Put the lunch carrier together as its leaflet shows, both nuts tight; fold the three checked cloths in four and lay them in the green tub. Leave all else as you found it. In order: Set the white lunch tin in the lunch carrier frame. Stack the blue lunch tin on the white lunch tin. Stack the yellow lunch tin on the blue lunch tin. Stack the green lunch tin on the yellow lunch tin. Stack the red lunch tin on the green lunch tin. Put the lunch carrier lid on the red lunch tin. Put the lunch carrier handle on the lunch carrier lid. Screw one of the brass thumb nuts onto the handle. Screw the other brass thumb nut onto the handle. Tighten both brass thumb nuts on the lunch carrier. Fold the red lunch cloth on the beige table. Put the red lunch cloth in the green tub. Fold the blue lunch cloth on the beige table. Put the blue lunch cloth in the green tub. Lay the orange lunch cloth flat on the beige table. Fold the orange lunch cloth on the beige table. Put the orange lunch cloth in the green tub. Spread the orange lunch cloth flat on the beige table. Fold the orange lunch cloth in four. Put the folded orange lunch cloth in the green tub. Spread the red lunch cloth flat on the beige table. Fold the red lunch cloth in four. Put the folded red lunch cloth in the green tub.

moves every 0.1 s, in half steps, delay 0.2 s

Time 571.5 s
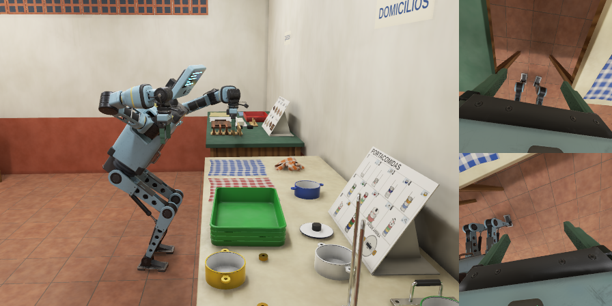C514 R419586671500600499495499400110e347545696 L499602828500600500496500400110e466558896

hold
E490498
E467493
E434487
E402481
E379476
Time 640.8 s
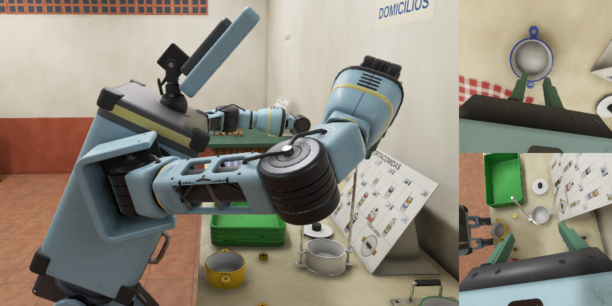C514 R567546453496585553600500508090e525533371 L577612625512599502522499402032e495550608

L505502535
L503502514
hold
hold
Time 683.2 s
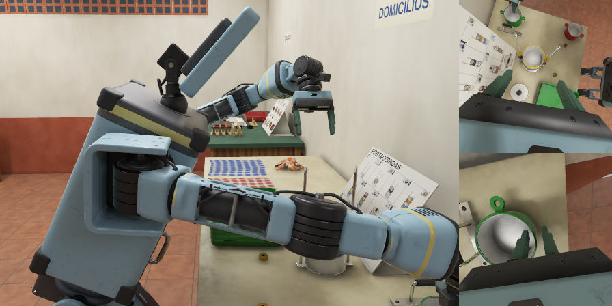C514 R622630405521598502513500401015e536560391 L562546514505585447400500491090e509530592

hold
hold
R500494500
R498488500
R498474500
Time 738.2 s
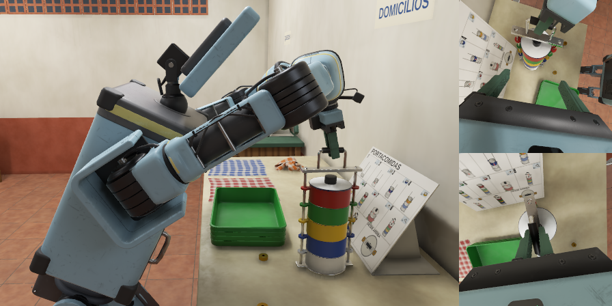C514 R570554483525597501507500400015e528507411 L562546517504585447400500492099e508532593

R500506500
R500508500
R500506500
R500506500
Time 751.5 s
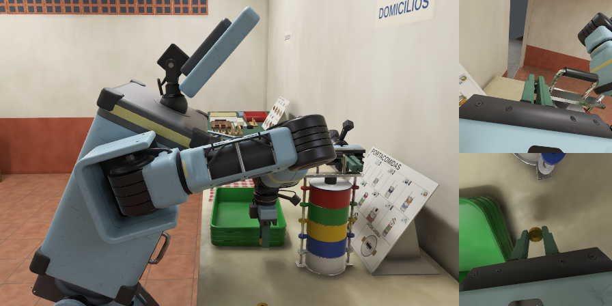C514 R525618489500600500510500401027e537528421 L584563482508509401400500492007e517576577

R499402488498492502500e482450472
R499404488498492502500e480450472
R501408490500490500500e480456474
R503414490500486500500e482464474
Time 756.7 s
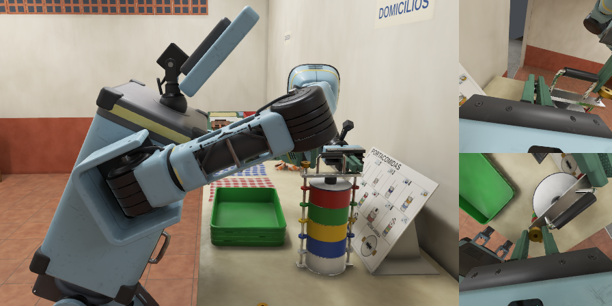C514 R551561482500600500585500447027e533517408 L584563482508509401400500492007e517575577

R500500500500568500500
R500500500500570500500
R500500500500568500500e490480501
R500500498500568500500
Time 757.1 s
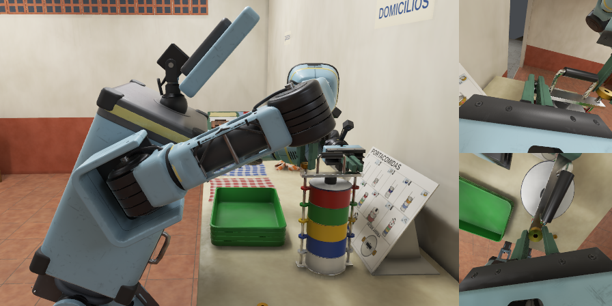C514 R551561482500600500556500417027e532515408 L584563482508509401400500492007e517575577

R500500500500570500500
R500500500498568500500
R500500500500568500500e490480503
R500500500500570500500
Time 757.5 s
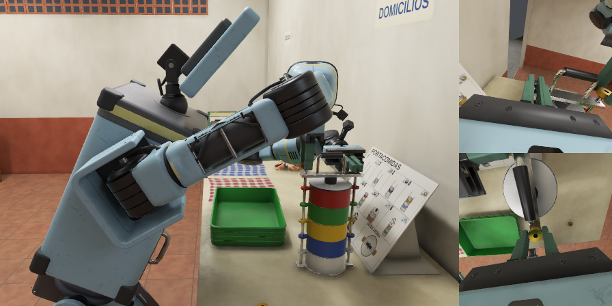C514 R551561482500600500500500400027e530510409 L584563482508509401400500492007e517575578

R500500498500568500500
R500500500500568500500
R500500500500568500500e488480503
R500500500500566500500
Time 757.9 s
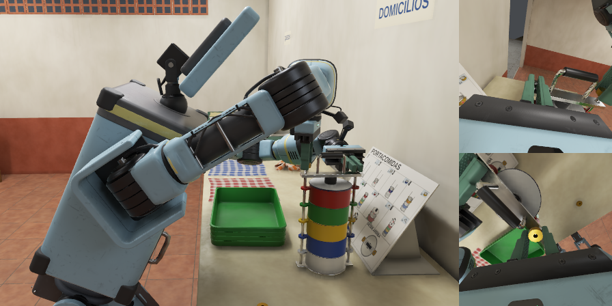C514 R551562482500600500450500413027e528507409 L584563482508509401400500492007e517575577

R500500500500554500500
R500500500500538500500
R500500500500520500500
hold
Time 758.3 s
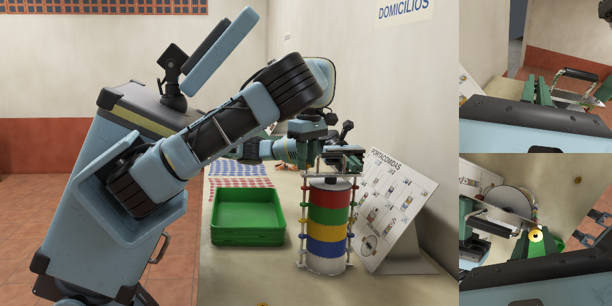C514 R551562482500600500420500440027e526504410 L584563482508509401400500492007e517575577

hold
R500502500500500500500
R500504500
R500504500
hold
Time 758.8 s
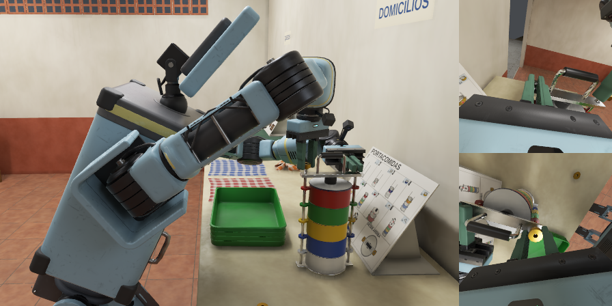C514 R551562482500600500418500443027e525503410 L584563482508509401400500492007e517575577

hold
R500504500
R500506500
hold
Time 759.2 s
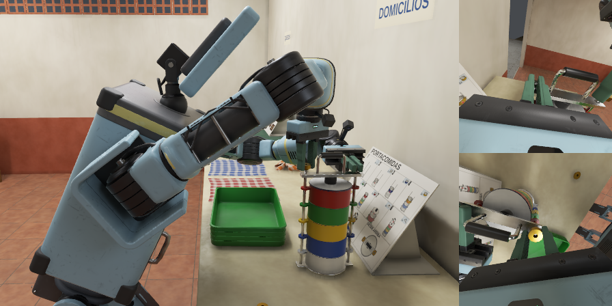C514 R551562482500600500418500443027e526504410 L584563482508509401400500492007e517575577

hold
hold
R500504500
R500506500
hold
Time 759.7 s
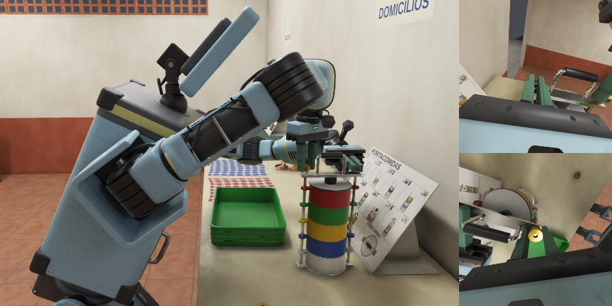C514 R551563482500600500418500443027e526504410 L584563482508509401400500492007e517575577

hold
hold
R500504500
R500506500
hold
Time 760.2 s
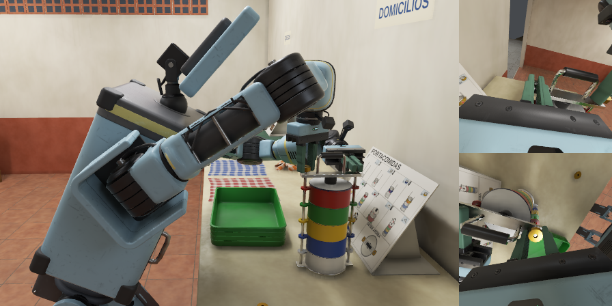C514 R551564482501600500418500443027e526504410 L584563482508509401400500492007e517575577

hold
R500502500500500502510
R500502500500500502508e496494504
Re496494504
hold
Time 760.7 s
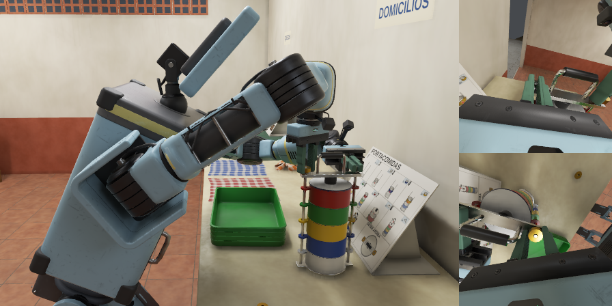C514 R551564482500600500418500443037e526504410 L584563482508509401400500492007e517575577

R500500500500488500500
R500500500500466500500
R500500500500438500500
R502500500500410500500e515524493
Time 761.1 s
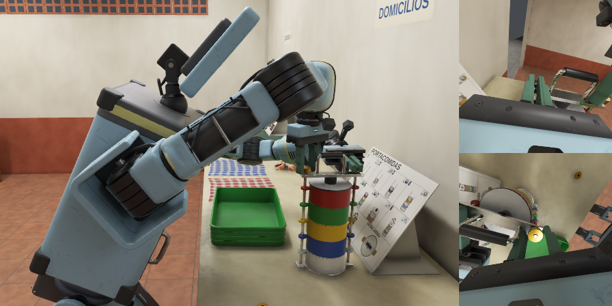C514 R551564482500600500422500437035e526505410 L584563482508509401400500492007e517575577

R502500500500394500500
R500500500502390500500e515526493
R500500500502390500500
R500500500500390500500e512524497
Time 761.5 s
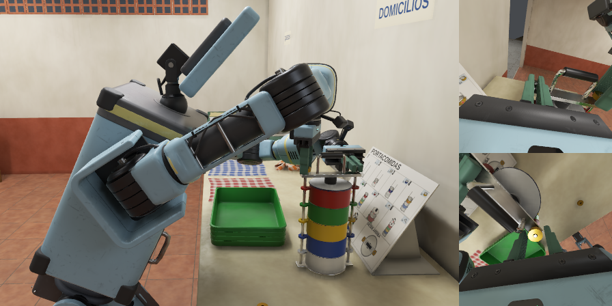C514 R551564482500600500480500402035e530510408 L584563482508509401400500492007e517575577

R500502500500390500500
R500500500500388500500e512524501
R500500500500402500500
R502500502500424500500
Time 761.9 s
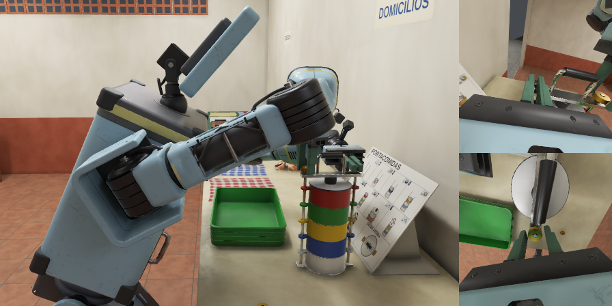C514 R551564482500600500559500419035e532516408 L584563482508509401400500492007e517575577

R502502500500452500500
R500500500500480500500
hold
hold
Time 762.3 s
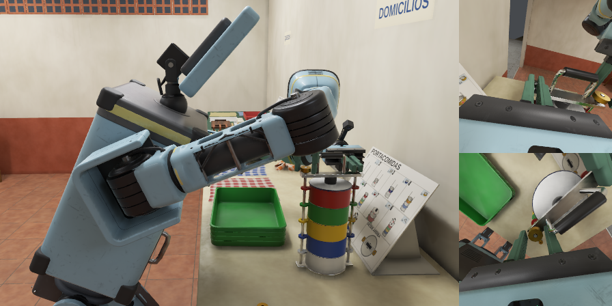C514 R551564482500600500590500457035e534519408 L584563482508509401400500492007e517575577

R500500500500500500481
hold
hold
hold
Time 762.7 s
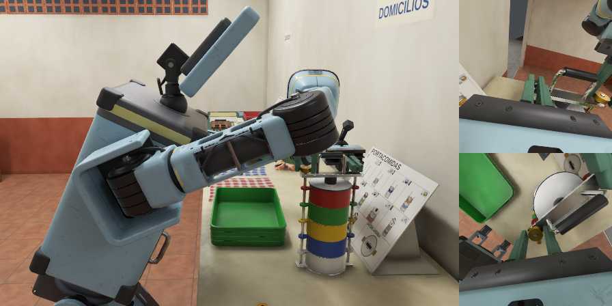C514 R551564482500600500591500458027e534519408 L584563482508509401400500492007e517575577

hold
R500502500
R500504500
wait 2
R500504500500514500500e498494502
R500504500500532500500
R500504500500550500500
R500504500500562500500e494486500
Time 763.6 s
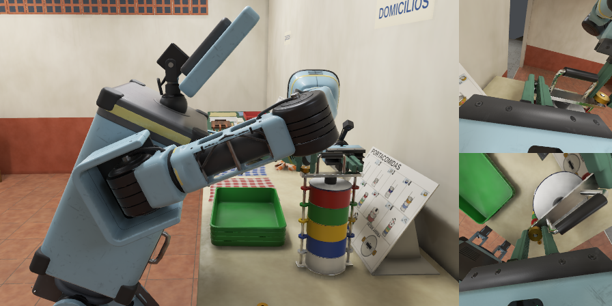C514 R551564482500600500587500451026e533518408 L584563482508509401400500492007e517575577

R500504500500568500500
R500504500500570500500
R500504500498570500500e492482503
R500504500498568502500
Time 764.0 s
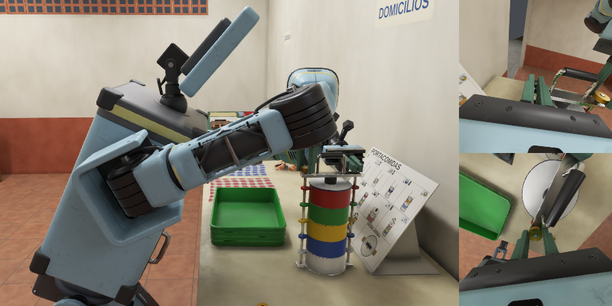C514 R551564482501600500556500417026e532515408 L584563482508509401400500492007e517575577

R500504500500556500500
R500504500500540500500
R500504500500522500500
hold
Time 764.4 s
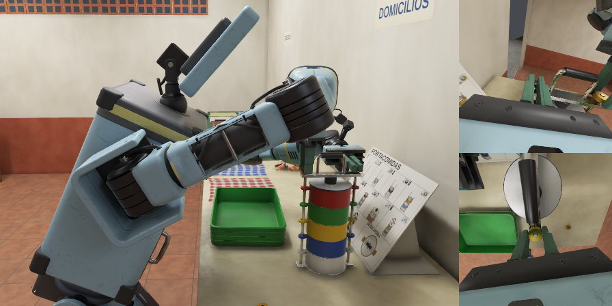C514 R551564482500600500518500402026e531513408 L584563482508509401400500492007e517575577

hold
R500504500500514502500
R500504500500532502500e494490502
R500504500500550500500
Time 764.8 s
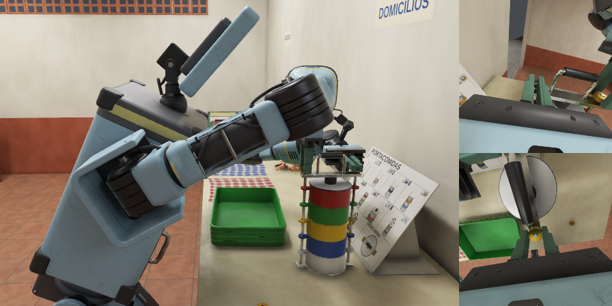C514 R551564482500600500507500400026e531512408 L584563482508509401400500492007e517575577

R500504500498562500500
R502504500498568500500
R502504498500570500500e490480503
R502504498500570500500
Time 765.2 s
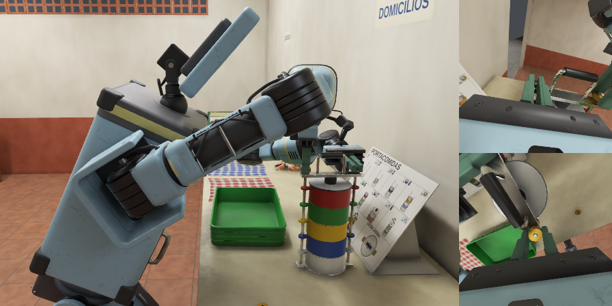C514 R551564482500600500469500405025e529509409 L584563482508509401400500492007e517575577

R502504498498568500500
R502504498498556500500
R502504498500540500500
R502504498500522500500
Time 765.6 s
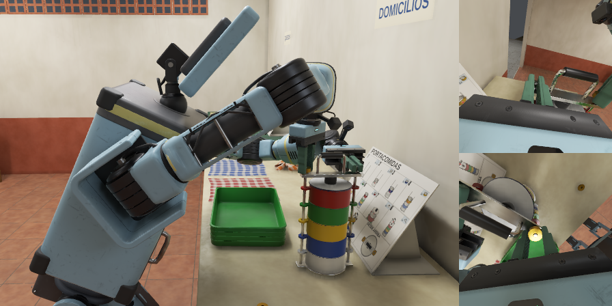C514 R551564482500600500430500428025e527506409 L584563482508509401400500492007e517575577

hold
hold
hold
R502502498498502500510
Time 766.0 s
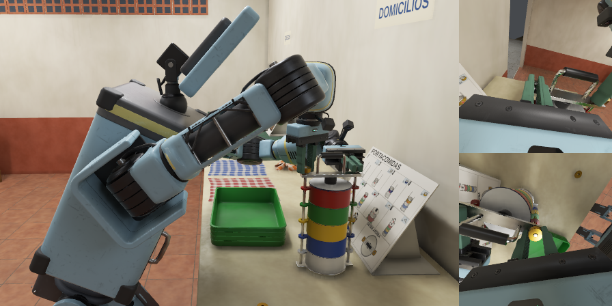C514 R551564482500600500418500442025e526505410 L584563482508509401400500492007e517575577

hold
R502500500500500500500
hold
R502500500500494500500e496496500
R500500500500462500500e502504498
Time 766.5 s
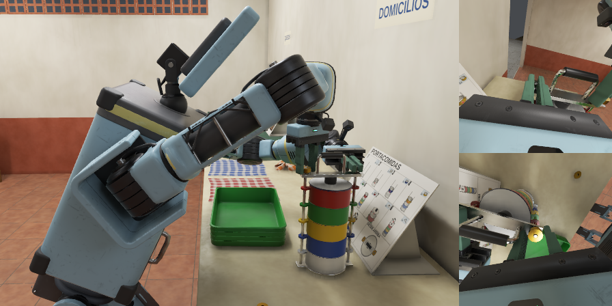C514 R551564482500600500418500443035e526505410 L584563482508509401400500492007e517575577

R500500500500426500500
R502500500502410500500
R502502500500408500500e512522495
R500500498500408500500
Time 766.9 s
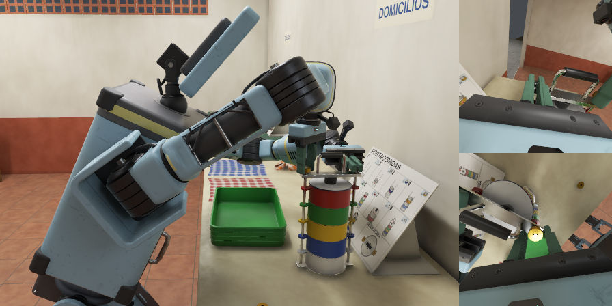C514 R551564482500600500444500417035e528508409 L584563482508509401400500492007e517575577

R500500500500408500500
R502500500500408500500e510520497
R500500500500408500500
R500500500500408500500
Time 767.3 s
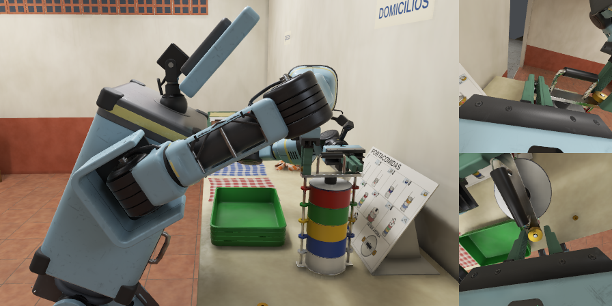C514 R551565482500600500510500401035e531513408 L584563482508509401400500492007e517575577

R500502500500408500500e510520501
R500500500500408502500
R500500500500414500500
R500502500500446500500
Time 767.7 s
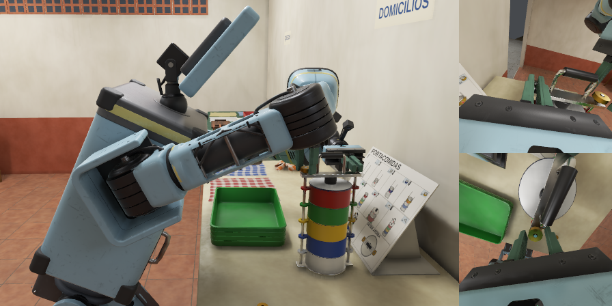C514 R551565482500600500566500425035e533516408 L584563482508509401400500492007e517575577

hold
hold
R502500500500500500500
R502500500500500500481
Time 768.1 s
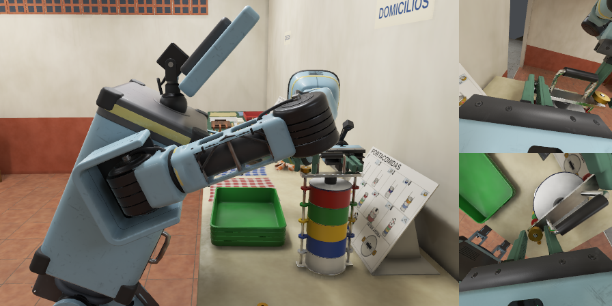C514 R551565482500600500590500457035e534519408 L584563482508509401400500492007e517575577

Re496490502
hold
hold
hold
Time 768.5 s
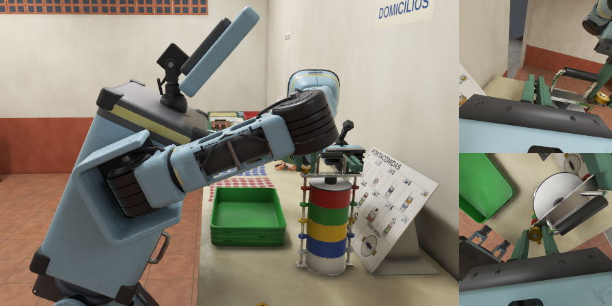C514 R551564482500600500591500458027e534519408 L584563482508509401400500492007e517575577

R500502500
R500504500500520500500
R500504500500558500500
R500504500500584500500
R500504500500592500500e492480501
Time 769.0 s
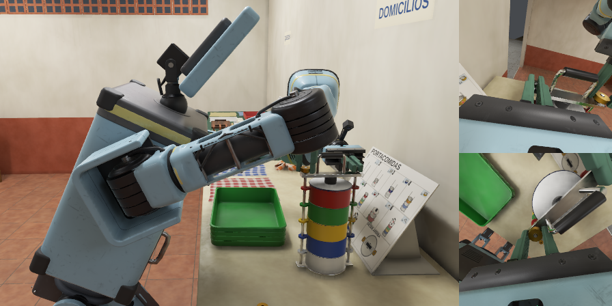C514 R551564482500600500580500440027e533517408 L584563482508509401400500492007e517575577

R500504500498594500500
R500504500498594500500
R500504500500592500500e488476503
R500504500500592500500
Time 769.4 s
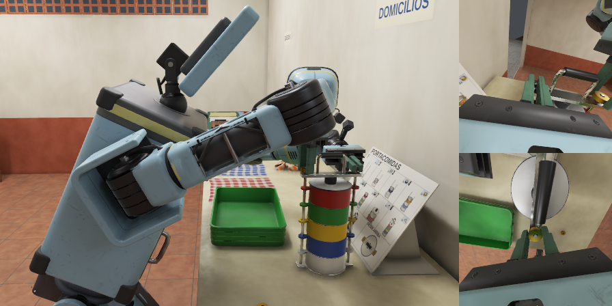C514 R551564482500600500523500403027e531514408 L584563482508509401400500492007e517575577

R500504500498592500500
R500504500498592502500e487478507
R500504500500592500500
R500504500500592500500
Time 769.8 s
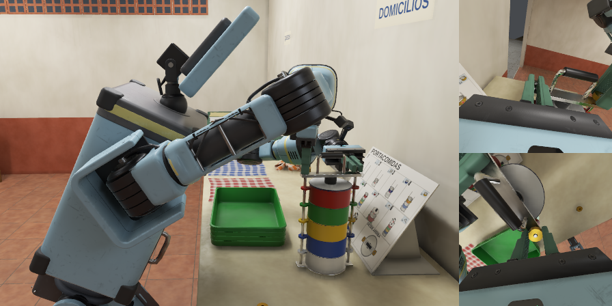C514 R551564482500600500455500411027e528508409 L584563482508509401400500492007e517575578

R500504500498572500500
R500504500498534500500
R500504500500508502500
hold
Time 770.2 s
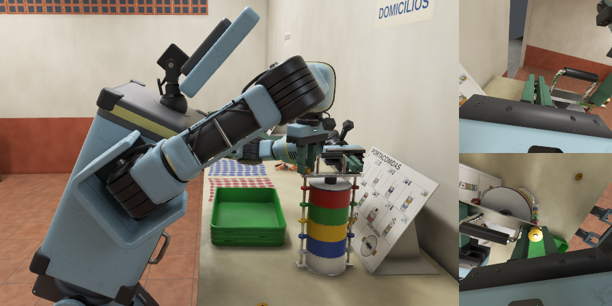C514 R551564482501600500418500443027e526505410 L584563482508509401400500492007e517575577

hold
R500502500
R500502500500500500510e498496502
R500502500500500500509e496494502
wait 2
